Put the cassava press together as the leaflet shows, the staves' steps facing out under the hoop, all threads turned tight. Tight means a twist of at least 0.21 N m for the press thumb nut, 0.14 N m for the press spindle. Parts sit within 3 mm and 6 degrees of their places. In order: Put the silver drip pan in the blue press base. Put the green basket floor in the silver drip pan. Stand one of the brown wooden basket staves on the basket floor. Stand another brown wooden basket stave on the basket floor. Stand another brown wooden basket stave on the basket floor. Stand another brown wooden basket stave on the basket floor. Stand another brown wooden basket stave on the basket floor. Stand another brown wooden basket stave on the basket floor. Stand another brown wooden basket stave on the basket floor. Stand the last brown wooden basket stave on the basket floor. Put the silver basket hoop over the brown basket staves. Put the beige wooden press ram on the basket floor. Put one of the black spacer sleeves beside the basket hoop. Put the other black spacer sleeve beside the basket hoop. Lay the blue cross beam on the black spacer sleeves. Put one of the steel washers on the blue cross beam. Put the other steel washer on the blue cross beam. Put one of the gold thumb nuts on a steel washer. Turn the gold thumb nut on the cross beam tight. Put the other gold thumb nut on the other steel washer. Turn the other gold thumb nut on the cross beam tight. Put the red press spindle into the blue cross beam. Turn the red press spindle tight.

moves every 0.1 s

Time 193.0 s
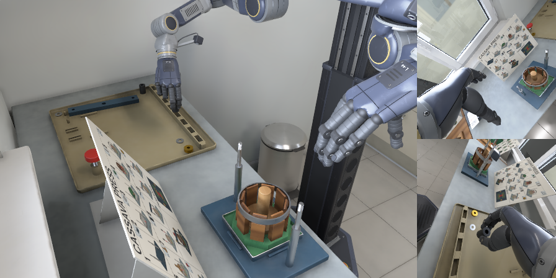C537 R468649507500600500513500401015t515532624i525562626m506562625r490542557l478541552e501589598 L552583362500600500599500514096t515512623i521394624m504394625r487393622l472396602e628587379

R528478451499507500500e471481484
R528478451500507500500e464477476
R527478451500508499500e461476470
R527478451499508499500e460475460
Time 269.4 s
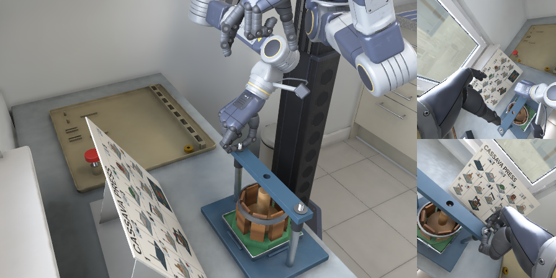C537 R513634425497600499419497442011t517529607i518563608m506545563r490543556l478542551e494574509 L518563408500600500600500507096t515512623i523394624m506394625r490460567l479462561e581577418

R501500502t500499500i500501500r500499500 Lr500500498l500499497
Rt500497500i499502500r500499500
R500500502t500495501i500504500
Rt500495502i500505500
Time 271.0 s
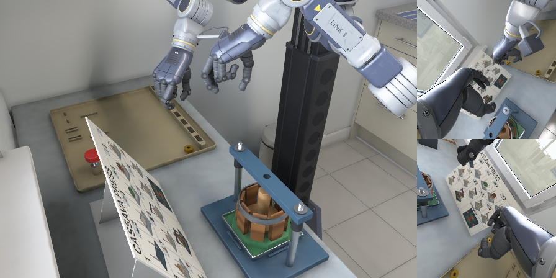C537 R475620454498600499450498413020t516523607i517571608m506543574r490541566l478539559e451563547 L506594431500600500600500504043t515482624i524424626m506425625r490460567l479461560e593589421

R450492540501483499500 L483547536500501500500t500501500i500501500m500501500e488530503
R449490540500484500500 L482546536500502500500t500493499i500504499m500505499r500500498l500500499e485533504
R450491541500484500500 L482546536t500498500i500501500m500501500r500500499l501500500
R450491541501483500500 L483546536500501501500t500494499i500504499m500503499
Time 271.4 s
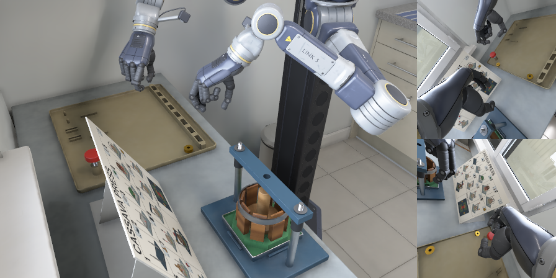C537 R453617471499600499473499404020t516523607i517571608m506543574r490541566l479539560e442567574 L498615446501600500600499502036t515479624i524428625m506428625r490460565l479461559e587603422

R451490539501483500500 L483546535500501501500t500501500i500499500m500499500r500500501l500500501
R454492537501485500500e499518530 L483547535500502500500
R459493533501486500500e501511522 L483547535
R470495524501489500500 L483547535500501501500
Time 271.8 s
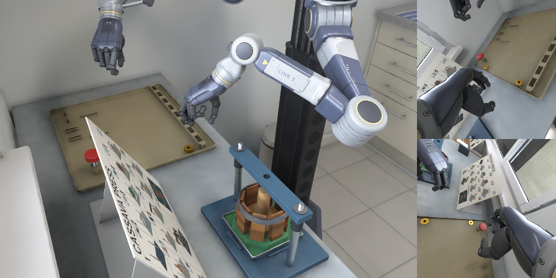C537 R430613488500600500498500400020t516523606i517571608m506543574r490541566l479539560e441574589 L489639463501600500600499500037t515479624i524427625m506427625r490460566l479461560e580614426

R481496516500493500500 L483547534500501501500e481525513
R492497508 L483546533
L484545532500501500500
L487539527500502500500
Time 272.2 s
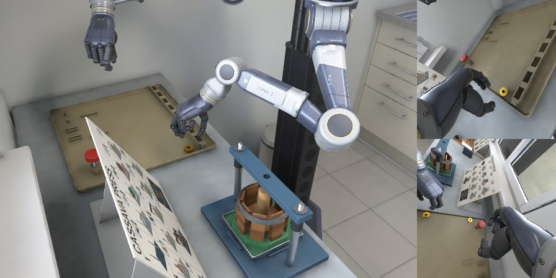C537 R427612491500600500503500400020t516523606i517571608m506543574r490541566l479539560e442576591 L481659478501600500600499498037t515479624i524427625m506427625r490460566l479461560e571625433

L491532520
L495525511
L499519504e502505505
L501510500
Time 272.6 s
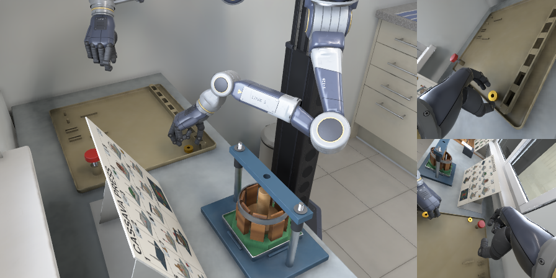C537 R427612491500600500502500400020t516523606i517571608m506543574r490541566l479539560e442576591 L479670482501600500600499497037t515480624i524427625m506427625r490460566l479461560e569630437

hold
hold
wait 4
R501499499 L500499500
hold
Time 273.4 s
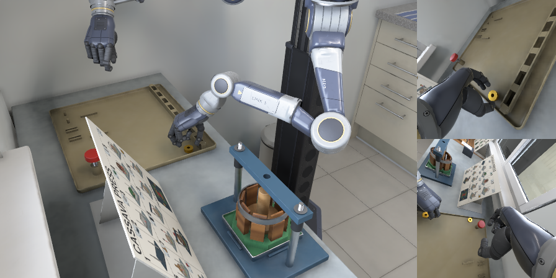C537 R427612491500600500502500400020t516523606i517571608m506543574r490541566l479539560e441576591 L479669482500600500600500497037t515479624i524427625m506427625r490460566l479461560e570630437

hold
hold
L501505501499500501500
L501510501t500497500i500503500m500503500
L501512501t500496500i500504500m500504500
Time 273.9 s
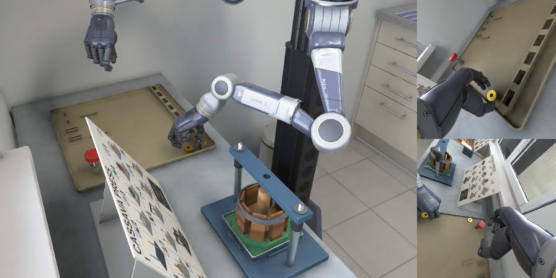C537 R427612491500600500502500400020t516523606i517571608m506543574r490541566l479539560e441576591 L479672482500600499600500497036t515479624i524428625m506428625r490460566l479461560e571631438

L501511500i500504500m500504500
L501506500t500497500i500504500m500504500
Lt500497500i500504500m500504500
Li500504500m500504500
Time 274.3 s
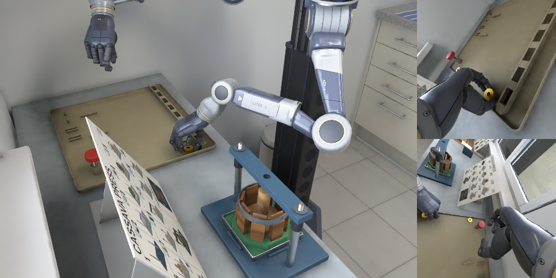C537 R427612491500600500502500400020t516523606i517571608m506543574r490541566l479539560e441576591 L479675482500600499600500497027t515475624i524433625m506433625r490460566l479461560e571632439

Lt500497500i500504500m500504500
Lt500502500i500499500m500504500
Lt500497500i499502500m500501500
Lt501488497i499505498m500503498r500500498l500500498
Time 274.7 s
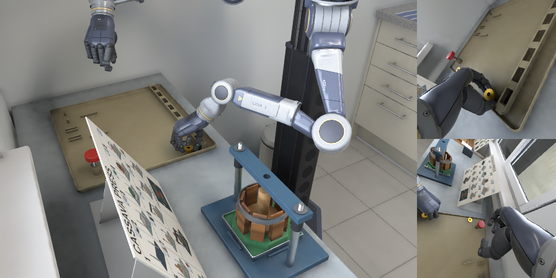C537 R427612491500600500502500400020t516523606i517571608m506543574r490541566l479539560e441576591 L479675482500600499600500497025t515475624i524435625m506436625r490460566l479461560e571632439

Lt501483496i499508498m500505498r500500497l501500497
L501499500t501487497i499506498m500505498r500500497
L501492500t501487497i499507498m500506498r500500497l501499497
L501482499r500500497
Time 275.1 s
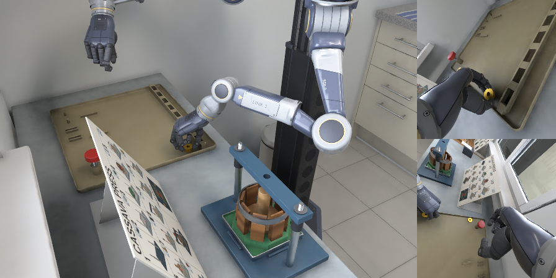C537 R427612491500600500502500400020t516523606i517571608m506543574r490541566l479539560e441576591 L479674482500600499600500497022t515473624i524435625m506436625r490460563l479461557e571632439

L504469495500498500500t501485496i499509498m500508497r500500497l500500498
L508458489500496500500r500500497l500500498e497486487
L511450484500495500500t501483496i499509498m500508497l500500498e498482484
L513446481500493500500t501481494i499510497m499509496r500499497l500499498e498480483
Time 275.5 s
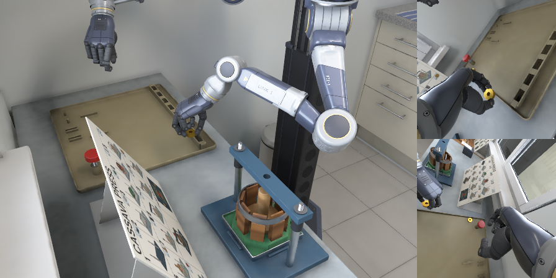C537 R427612491500600500502500400020t516523606i517571608m506543574r490541566l479539560e441576591 L482653476499600499600501504022t515473624i524436625m507436625r491460559l479460554e570626434

L514445479500493500500t502479494m499510496l500499498e497478484
L514445478500493500500i498510497l500499498e496475483
L516446475500492499500t502480494r499499499e498474484
L518450472500490499500l500499499e503475485
